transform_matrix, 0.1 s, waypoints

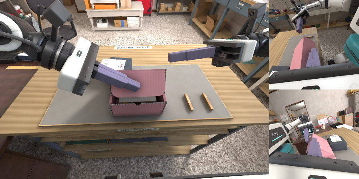R 416 -130 226, -2 99 -12, 91 -3 -42, 0. L 352 -15 180, 0 -82 -57, -100 0 0, 0. Base. Head -3 50. Camera 146 -4 414, 64 -4 -77, -6 -100 0
right matrix: 0.422 0.906 -0.023 0.416 0.122 -0.032 0.992 -0.130 0.898 -0.422 -0.124 0.226; gripper: 0.000
left matrix: -0.002 -1.000 -0.004 0.352 -0.570 0.004 -0.821 -0.015 0.821 0.001 -0.570 0.180; gripper: 0.000
base: 0.000 0.000 0.000
head: -0.057 0.877

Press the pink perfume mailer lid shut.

right matrix: 0.258 0.966 -0.024 0.439 0.181 -0.024 0.983 -0.101 0.949 -0.258 -0.181 0.224
left matrix: 0.008 -1.000 0.005 0.352 -0.575 -0.009 -0.818 -0.015 0.818 0.003 -0.575 0.180
head: -0.055 0.877
